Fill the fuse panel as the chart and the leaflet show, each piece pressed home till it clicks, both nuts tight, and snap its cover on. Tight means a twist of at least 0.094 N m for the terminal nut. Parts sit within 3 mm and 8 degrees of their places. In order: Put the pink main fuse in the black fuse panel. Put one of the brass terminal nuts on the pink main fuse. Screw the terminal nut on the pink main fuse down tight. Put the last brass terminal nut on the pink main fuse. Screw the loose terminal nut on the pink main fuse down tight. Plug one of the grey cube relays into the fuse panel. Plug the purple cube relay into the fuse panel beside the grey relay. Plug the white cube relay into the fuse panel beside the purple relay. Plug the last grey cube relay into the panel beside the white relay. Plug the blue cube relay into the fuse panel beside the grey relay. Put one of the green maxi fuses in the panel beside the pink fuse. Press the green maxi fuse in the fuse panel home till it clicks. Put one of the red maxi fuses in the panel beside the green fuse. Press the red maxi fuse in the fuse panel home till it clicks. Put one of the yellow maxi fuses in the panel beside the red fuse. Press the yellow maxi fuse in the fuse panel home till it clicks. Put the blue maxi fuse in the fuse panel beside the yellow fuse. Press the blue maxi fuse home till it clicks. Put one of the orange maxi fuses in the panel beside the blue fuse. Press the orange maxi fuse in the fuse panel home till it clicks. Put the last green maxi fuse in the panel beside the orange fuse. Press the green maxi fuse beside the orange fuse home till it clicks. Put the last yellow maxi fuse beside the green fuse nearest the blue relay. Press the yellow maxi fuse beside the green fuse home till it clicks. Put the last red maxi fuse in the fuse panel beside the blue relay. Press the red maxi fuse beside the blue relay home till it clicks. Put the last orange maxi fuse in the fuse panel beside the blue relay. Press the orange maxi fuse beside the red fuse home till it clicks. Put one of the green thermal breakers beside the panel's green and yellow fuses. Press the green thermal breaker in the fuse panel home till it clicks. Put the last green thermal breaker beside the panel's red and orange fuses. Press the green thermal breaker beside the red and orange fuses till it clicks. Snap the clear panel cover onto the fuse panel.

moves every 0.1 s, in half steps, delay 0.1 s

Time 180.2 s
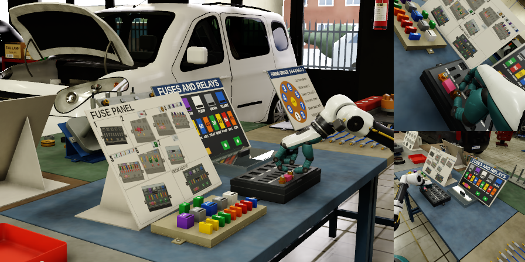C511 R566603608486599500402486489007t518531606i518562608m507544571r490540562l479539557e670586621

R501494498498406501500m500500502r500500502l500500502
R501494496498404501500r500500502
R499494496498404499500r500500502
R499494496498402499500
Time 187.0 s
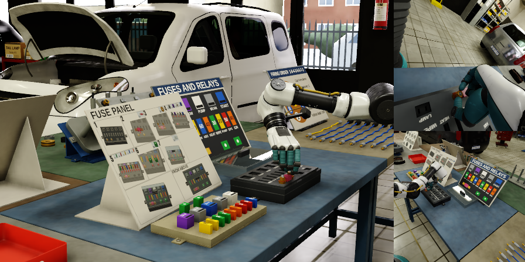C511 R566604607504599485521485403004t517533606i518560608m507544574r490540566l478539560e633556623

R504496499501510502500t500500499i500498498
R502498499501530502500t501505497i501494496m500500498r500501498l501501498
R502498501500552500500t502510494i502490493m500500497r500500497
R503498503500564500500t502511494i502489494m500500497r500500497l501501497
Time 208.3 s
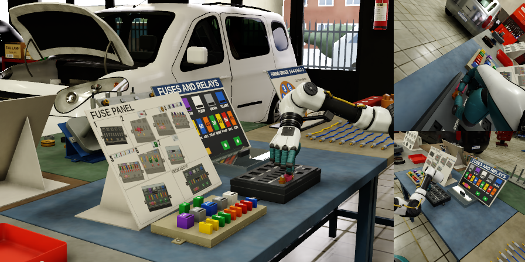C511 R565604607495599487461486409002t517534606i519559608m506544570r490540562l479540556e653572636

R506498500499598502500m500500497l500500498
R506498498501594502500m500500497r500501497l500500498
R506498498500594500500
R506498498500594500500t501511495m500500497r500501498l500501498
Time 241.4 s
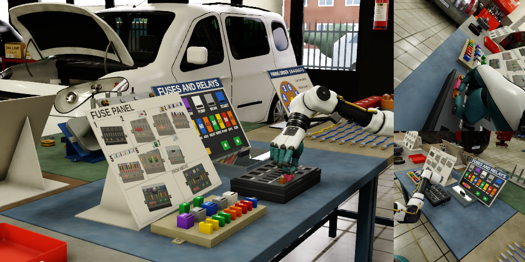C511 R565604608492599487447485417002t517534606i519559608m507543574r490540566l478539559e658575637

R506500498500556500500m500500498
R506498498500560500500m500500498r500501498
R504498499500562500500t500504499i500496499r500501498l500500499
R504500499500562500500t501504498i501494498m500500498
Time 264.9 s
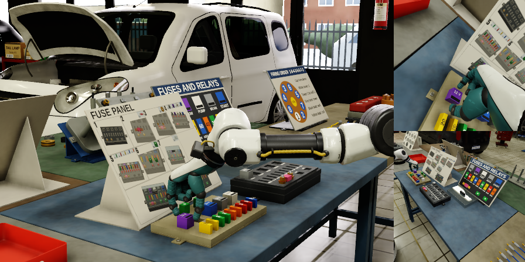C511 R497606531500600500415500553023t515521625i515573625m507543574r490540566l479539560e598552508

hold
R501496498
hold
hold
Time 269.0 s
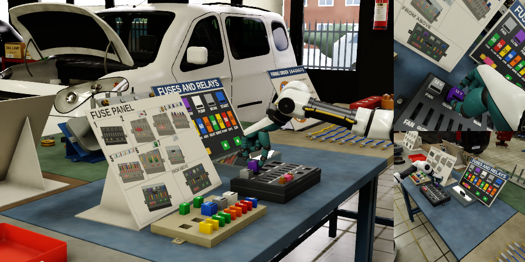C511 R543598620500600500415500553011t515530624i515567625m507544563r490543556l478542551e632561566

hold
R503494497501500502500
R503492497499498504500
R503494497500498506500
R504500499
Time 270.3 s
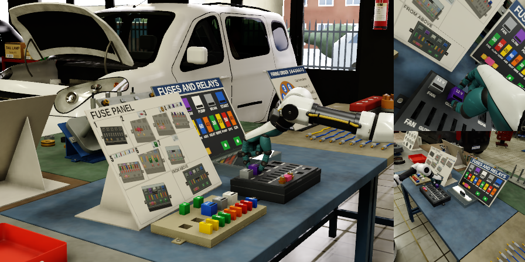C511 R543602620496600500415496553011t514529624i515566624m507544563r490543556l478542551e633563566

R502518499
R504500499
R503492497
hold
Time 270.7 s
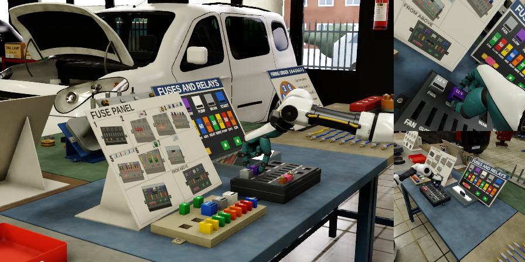C511 R543602620497600500415497553011t514529624i515566624m507544563r490543556l478542551e634563566

R503494497
hold
hold
Rt501511497i501490498
Rt500499500i500499500
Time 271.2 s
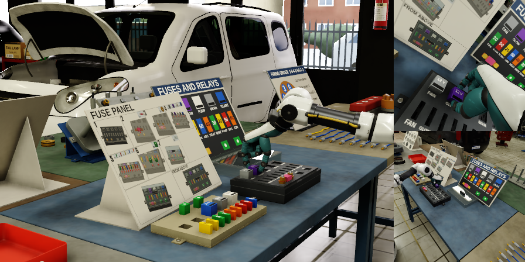C511 R543602620497600500415498553012t514529624i515567625m507544563r490543556l478542551e634563566

R503492497t500498500i500502500
R501490498t500496500i500504500
R500472494t500493500i500505500m500499503r500499502l500499501
R497456482i500506500m500499506r500500504l500499504
R484454453i500502500m500499507r500499505l500499503
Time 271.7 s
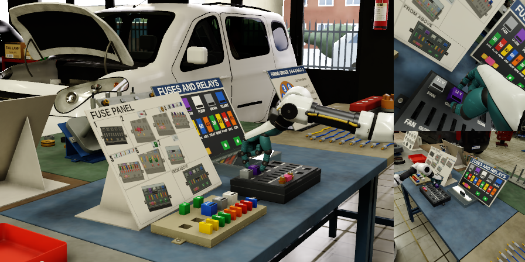C511 R543599619497600500415498553020t514523624i515572625m507544565r490543557l478541552e634562567

R471470423499500498500t501499500m499500506r500499503l501499505
R461482403m499500505r500497504
R459490395501500498500l501499504
R458496391501502498500r500499503l500500502
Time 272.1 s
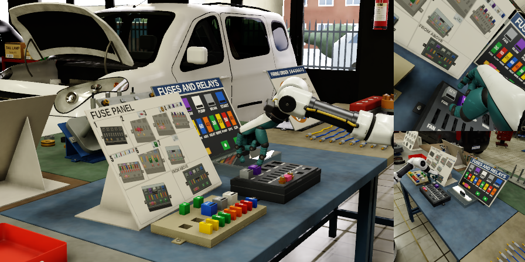C511 R538594607498600500415498553022t515521624i515573625m506543572r490541562l479540557e630565561

R458498391m500501501r500500502
R458500391499500498500r500500502l500500501
R461506397
R469528415499500498500m500500501
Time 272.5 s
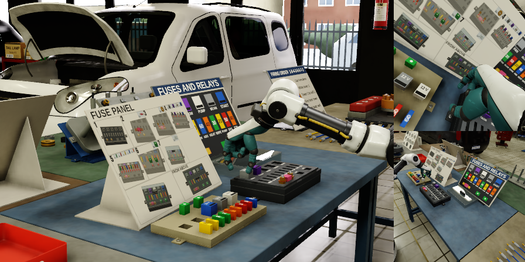C511 R529594585499600500416499553023t515521624i515573625m506544574r490540565l479539559e622570545

R478546438
R489554468
R499548488
R504528499
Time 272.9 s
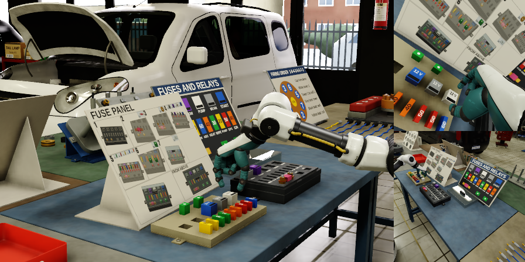C511 R523602572500600500415500553022t515521624i515573625m506543574r490540566l479539560e618572534

hold
hold
hold
R501496498
R501500498t500505500i500496500
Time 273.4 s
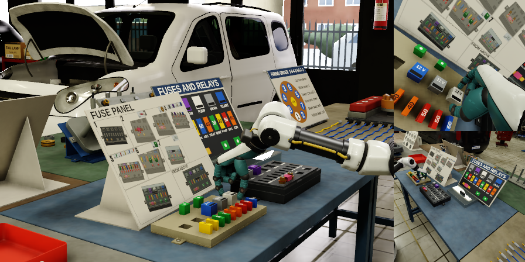C511 R524606572500600500416500553022t515521624i515573625m506543574r490540566l479539560e619573534

R501506498
R501506498
Rt500504500i500497500
Ri500497500
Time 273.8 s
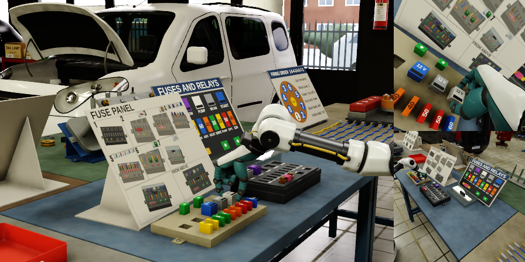C511 R524608572500600500415500553015t515526624i515570625m506543574r490540566l479539560e619573534

Rt500504500i500497500
Rt500504500i500496500
Rt501506499i501494499m500500499l500500499
R502486499t501514496i502486496m500500497r500500498l500500497
R502466499t502520493i503480493r500500497l501500497
R502442501m500500497r500500497
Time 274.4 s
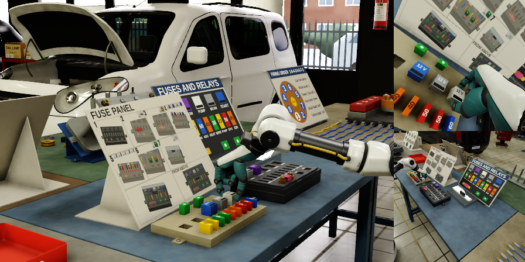C511 R524606572500600500416500553011t515529624i516567625m506543572r490540565l478539558e619573534

R505422503t502521493i503480494m500500497r500500497l501501498
R513424523m500500497r500500497l501500498
R527442557m500500497r500500497l500500498
R539468582m500500497r500500497l500500498
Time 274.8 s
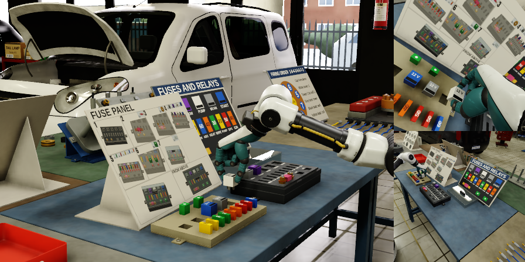C511 R525593575500600500416500554010t515530624i516567625m506543569r490539561l479540555e618570540

R546484593
R546492593m500500497r500501498l500501498
R544494593
R544494593
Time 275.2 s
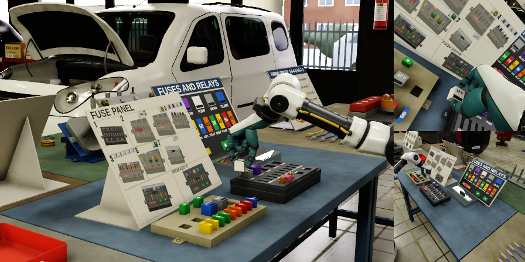C511 R534591595500600500415500553010t515530624i516567625m506544565r490540558l479540553e626567555

R544494593m500501498r499501499l500501499
R546496593
R546498593
R543502590m500501500r500501499
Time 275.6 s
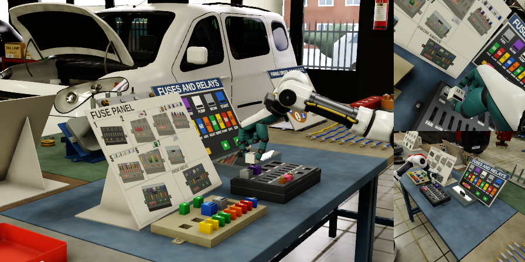C511 R542591614500600500415500553011t515530624i516567625m506544563r490541557l478541552e633561568

R539508582
R530522560
R518534534r500502499
R507532510
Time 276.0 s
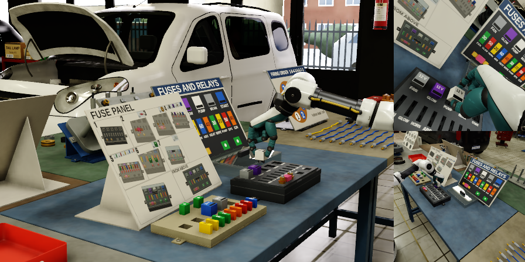C511 R549595630500600500415500553011t515530624i516567625m506545563r490542556l478542551e636557572

R504516499
hold
hold
hold
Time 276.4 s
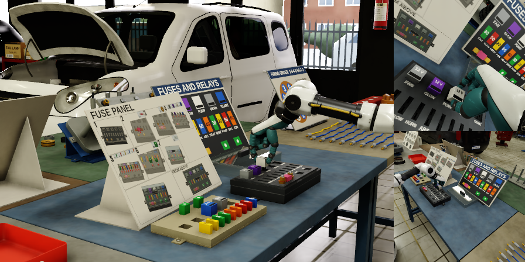C511 R549598630500600500415500553011t515530624i516567625m506545563r490543556l478542551e636558572

R501496498502504501500
R501498498502506501500
R503502495502504501500
R503504495
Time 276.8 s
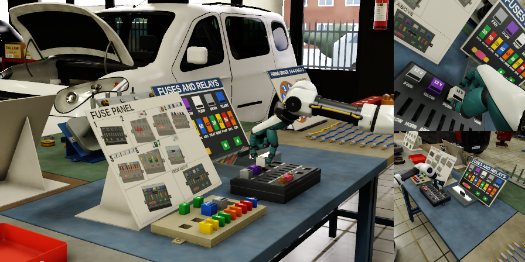C511 R549599630499600501417499556011t515530624i516567625m506545563r490543556l478542551e637559571

R503510497
R501516498
R501520498t503520493
R501524498
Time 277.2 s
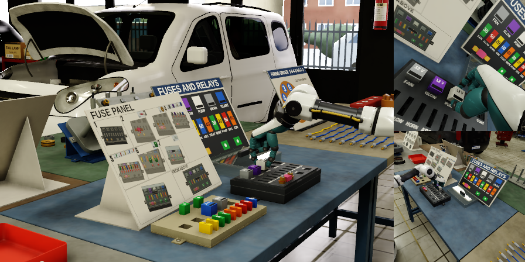C511 R549601630499600502417498556011t515530624i516567625m506545563r490543556l478542551e636559571

R503528497
R503532497
R501534498
R501524498
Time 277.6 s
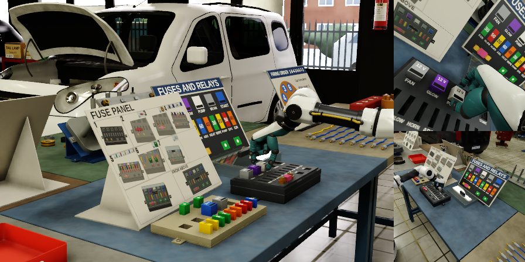C511 R549603630498600502417497556011t516529624i516566625m506545563r490543556l478542551e636560570

R503510497t501521494
R501494498
R501492498
hold
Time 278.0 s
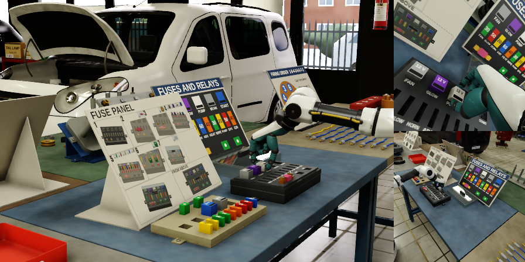C511 R549603630499600501417499556012t516529624i516566625m506545563r490543556l478542551e636560570

hold
Rt501517495i501486496
R501494498t500505499i500495499
Rt500498500i500501500
R501488498t500496500i501503500
R500470494t501495500i501504500
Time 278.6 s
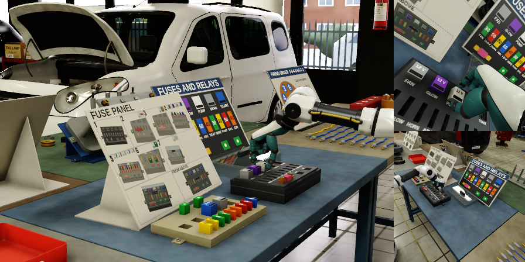C511 R549602630499600501417499556015t515527624i516568625m506545563r490543556l478542551e636560570

R496452485t500493500i500506500m500499505r500498504l500499502
R483454457t500495500i499503500m500498507r500499503l500498505
R470466425m500498508r500498506l500499503
R457482404498498501500i499500500m500500506r500499504l500500502
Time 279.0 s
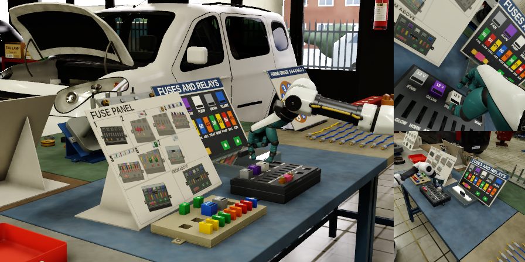C511 R548596627499600502417498556023t515521624i516573625m506544567r490542559l478540554e636559571

R453490395r500500504l501500502
R450496394499498498500m500500502r500500502
R452496393499498498500r500500502l500500502
R452494393m500500501r500500502l500500502
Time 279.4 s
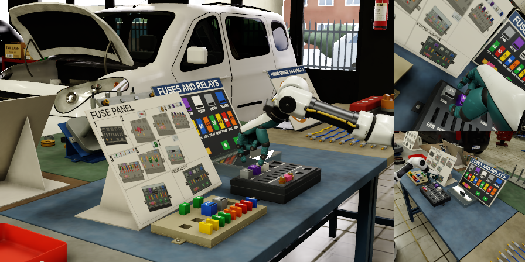C511 R537594604499600501416499555023t515520624i515573625m506543573r490541564l479540557e628567557

R454496393r500500502
R452496393500498500500r500499501
R452498393r500499501l500499501
R452500393499498498500
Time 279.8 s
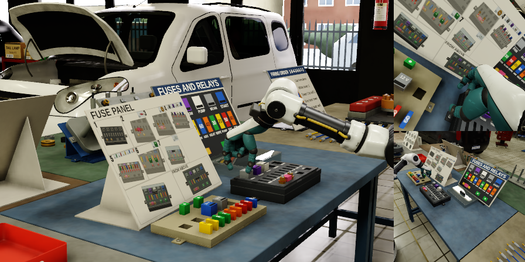C511 R527594583499600501416499554023t515520624i515573625m506543574r490540566l478540559e618569541

R454508399
R463526417l501500500
R474546439
R488554466
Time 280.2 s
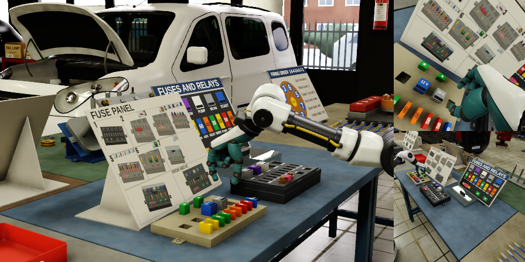C511 R518598564501600500415500553023t515520624i515573625m506543574r490540566l479539559e613569528

R496548487
R501528498
hold
hold
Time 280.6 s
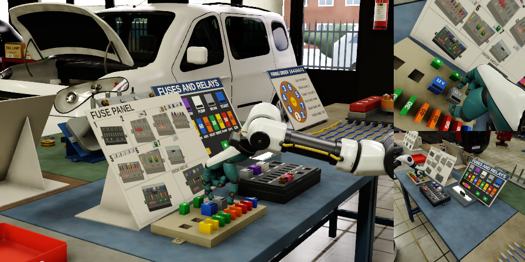C511 R517606562500600500415500553023t515520624i515573625m506543574r490540566l479539559e613570526

R503496497
hold
R502500499t500505500i500495500
R502504499
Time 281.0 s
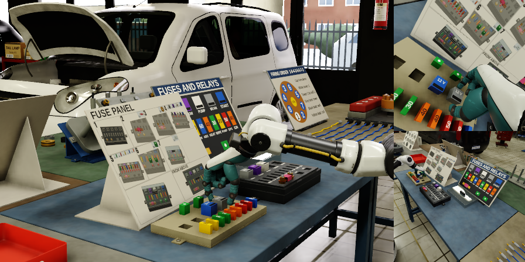C511 R517607562500600500415500553022t515521624i515572625m506543574r490540566l479539559e614570526

R502506499t500505500i500495500
Rt500504500i500495500
Rt500504500i500495500
Rt500504500i500499500
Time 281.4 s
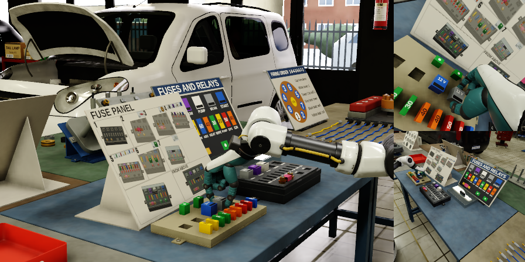C511 R517608562500600500415500553014t516526625i515567626m506543574r490540566l479539559e614570526

Rt500506498i501493498m500500499r500500499
Rt501514496i502485495m500500497r500500497l500500498
R501484498t501520493i503478492
R501464498i503480493m500500497r500500497l501500497
R502438501i503480493m500500497r500500497
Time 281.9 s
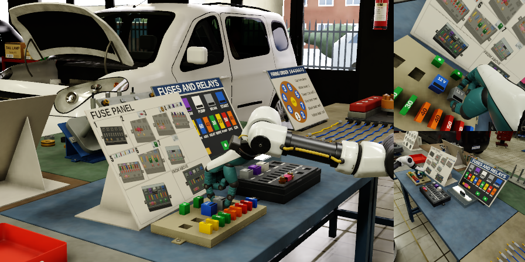C511 R517606562500600500415500553011t515528624i515565625m506544571r490540564l479539557e613570526

R506422507m500500497r500500497l501501498
R516424527m500500497r500500497l500500498
R533444557500500500500
R545468583m500500497r500500497l500500498
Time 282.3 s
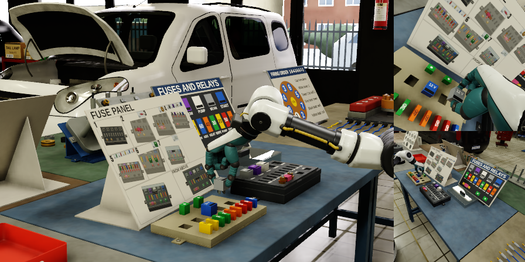C511 R519593566500600500415500553011t515528624i515565625m507544567r490540560l479539555e613568532

R550486594
R549492596m500500497r500501498l500501498
R548494594
R548494594
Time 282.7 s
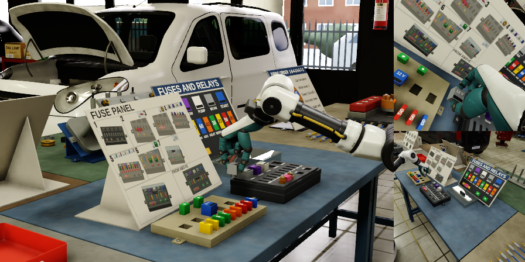C511 R528591585500600500415500553011t515528624i515565625m507544564r491540558l479540552e621568547

R550496592m500501499r499501499l500501499
R550496592
R551496596
R551496596r500502499
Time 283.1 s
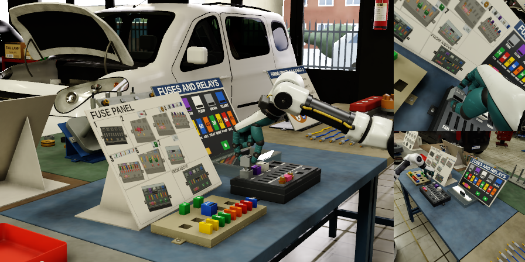C511 R538591604500600500415500553012t515528624i515565625m507545563r490541557l478541551e630564562

R551496596
R550494594
R550496592
R547502588
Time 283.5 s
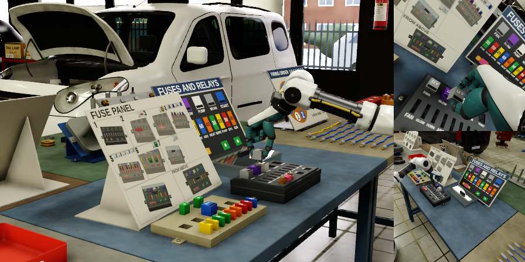C511 R548591624500600500415500553012t515528624i515565625m507545563r490543556l478541551e637557573

R545508583
R535520563
R521534536
R507534510
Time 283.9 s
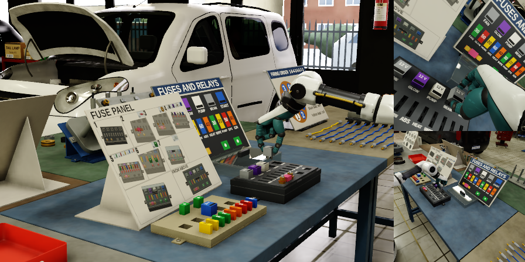C511 R555593639500600500415500553012t515528624i515565625m507545563r490543556l478541551e639553577

hold
hold
R503496497
hold
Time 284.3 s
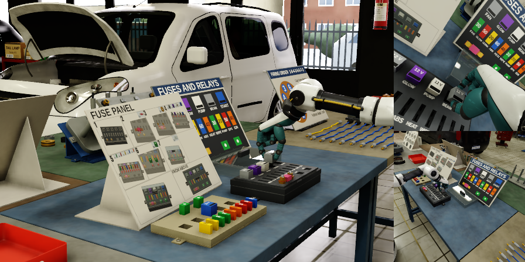C511 R556598641500600500415500553012t515528624i515565625m507545563r490543556l478541551e638553576

hold
R503496495
R501498496
R501502498
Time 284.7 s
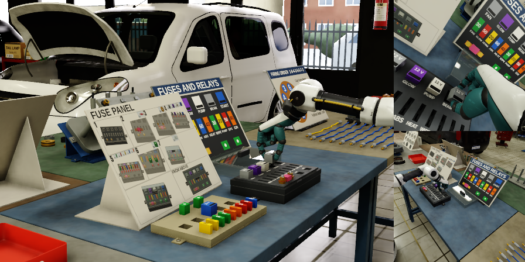C511 R556599641500600500415500553012t515528624i515565625m507545563r490543556l478541551e638554576

R501506498
R503512497
R503516497
R503518497
